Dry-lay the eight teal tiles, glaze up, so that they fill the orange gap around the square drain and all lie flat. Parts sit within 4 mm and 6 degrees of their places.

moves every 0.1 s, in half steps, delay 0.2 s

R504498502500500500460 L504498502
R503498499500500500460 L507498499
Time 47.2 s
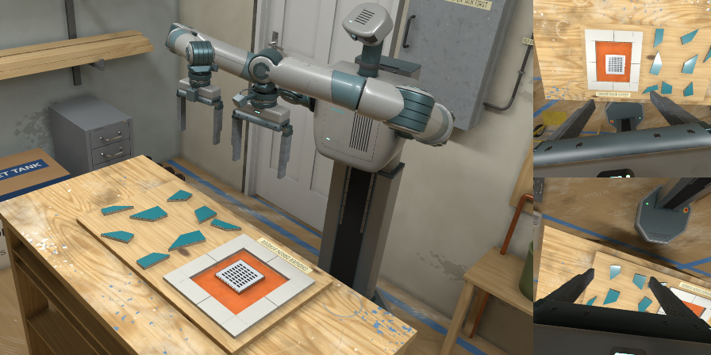C530 R462687629500600500583500444128e440633710 L508666547500600500417500556128e591612529

R501498498500500500460 L514498498
R497500496500498500474 L534498495
R494504495 L562498489
R490518493500496500500 L594498484
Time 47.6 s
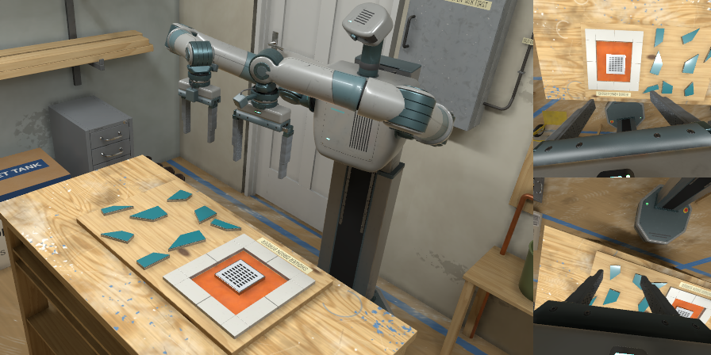C530 R462687629500600500583500444061e440633710 L510666547500600500417500556128e592612528

R489534492 L619498479
R484552492499496502500 L635498475e618502455
R482566491499496502500 L641498476e627502460
R482574491499494502500 L644498476e630506466
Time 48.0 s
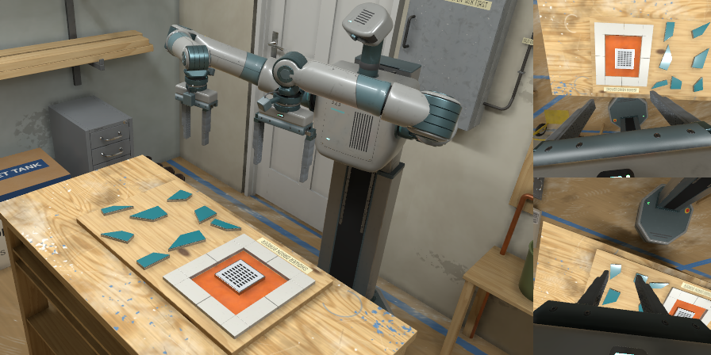C530 R459692628500600500584500446062e439635709 L528666543500600500417500556128e609612521

R482576491 L645498476e632512472
R482578491500496500500 L645498476e633518479
R483576489500496500500 L646498475e636520485
R483578489500494500500 L644498474e637524492
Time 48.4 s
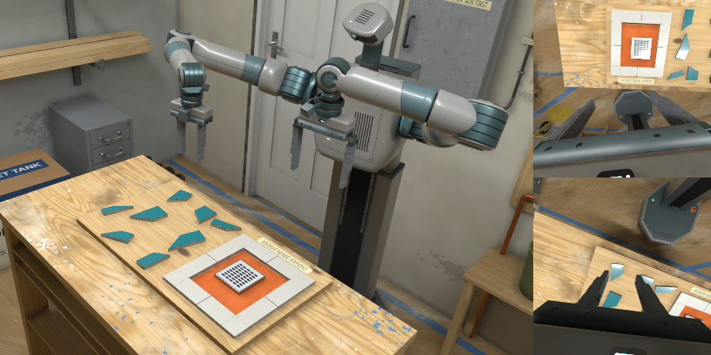C530 R456706626500600500586500448062e438640709 L552666539499600500417500556128e633613515

R483576489499494502500 L644498474e636528499
R483578489 L641498476e632532506
R482576491499496502500 L635498478e626532514
R486572493 L613498482
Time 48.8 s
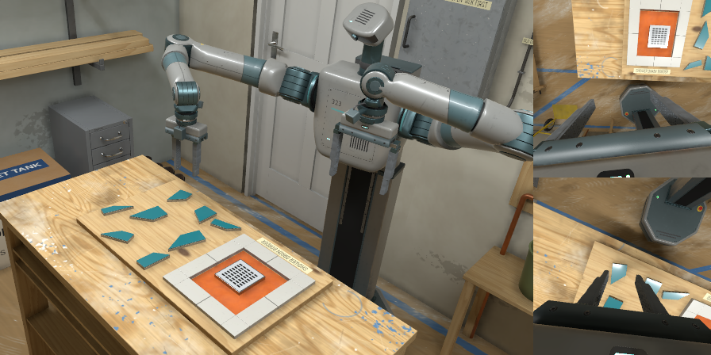C530 R452720624500600500587500451062e437643707 L577666534499600500417500556128e658617515

R489564494 L586498486
R495548497499498502500 L554500492
R496532498 L527500496
L512500499
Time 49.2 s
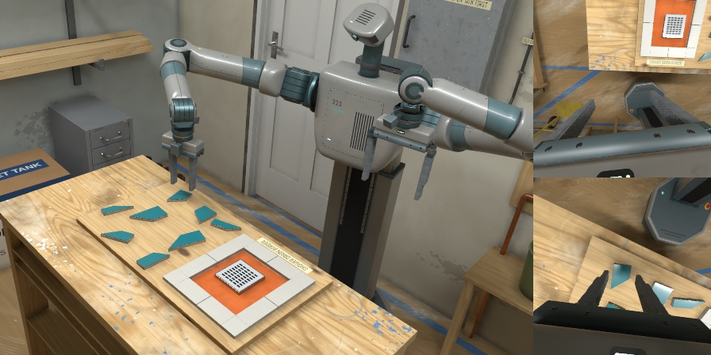C530 R450732622500600501588500452062e436647704 L593666531499600500417500556128e674622518

R500504500498500499500
hold
hold
L502498501
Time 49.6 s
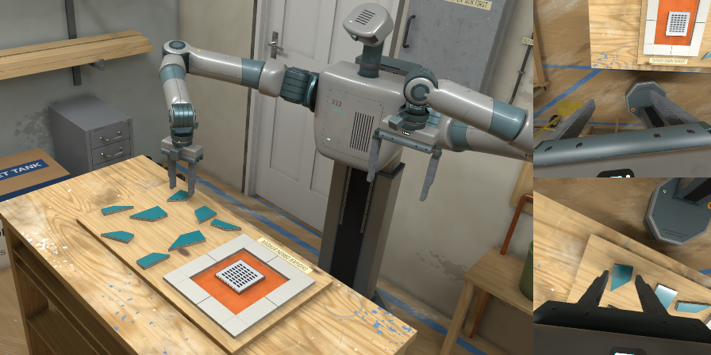C530 R450734622500600500588500453062e436648704 L594666531500600500417500556128e675623518

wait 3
R504496502 L503498504
hold
hold
L504498502
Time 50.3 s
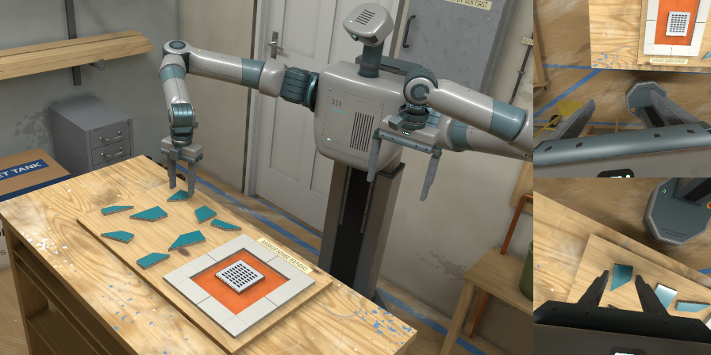C530 R450734622500600500588500453062e436648704 L594666531500600500417500556128e675622518

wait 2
R502500501
R500504500
R500512500 L502498501
R500518500
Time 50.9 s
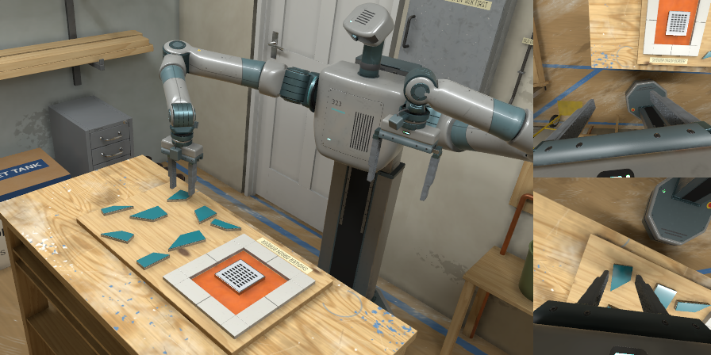C530 R450734622500600500588500453062e436648704 L594666531500600500417500556128e675622518

R502520501
R502520501e498498487
R502514501
R502508501
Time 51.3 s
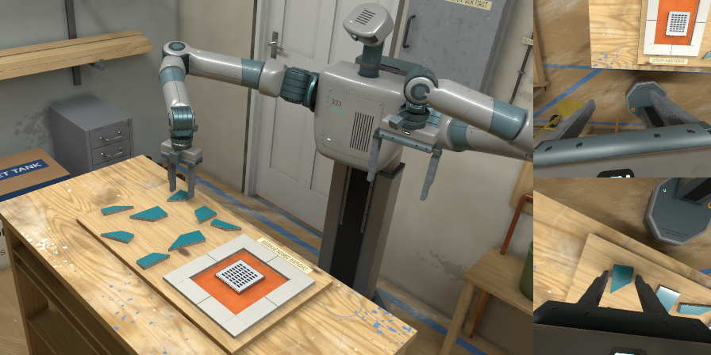C530 R450737622500600500588500453062e436648704 L594666531500600500417500556128e675622518

R502504501
hold
hold
R502498501500500500479
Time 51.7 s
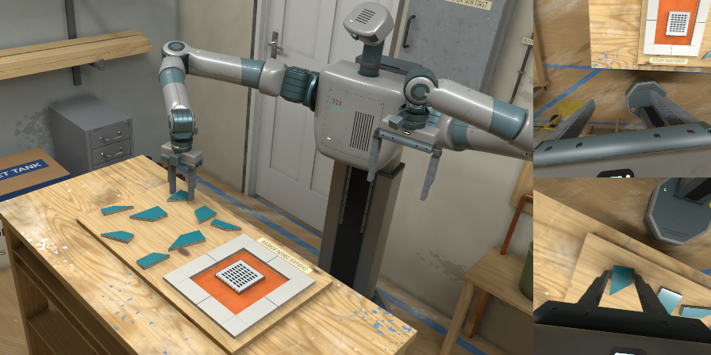C530 R450739622500600500588500453062e436648703 L594666531500600500417500556128e675622518

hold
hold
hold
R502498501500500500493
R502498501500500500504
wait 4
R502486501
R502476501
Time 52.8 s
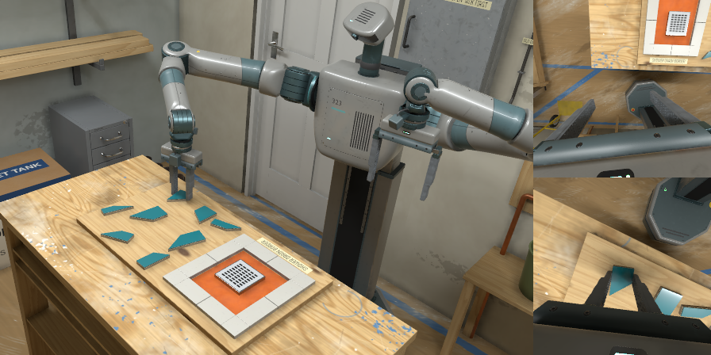C530 R450739622500600500588500453047e436648703 L594666531500600500417500556128e675622518

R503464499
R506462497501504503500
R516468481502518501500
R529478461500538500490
